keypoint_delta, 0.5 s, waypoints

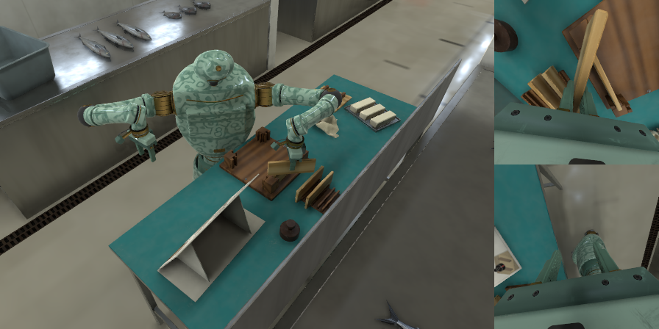R -412 961 1002, 0 100 0, -81 0 59, 60. L 186 1011 988, 0 100 -2, -8 2 100, 12. Base. Camera 1162, 0 71 70, 100 0 0

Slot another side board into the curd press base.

R500500500 L377500550512499488488500516 B500500500
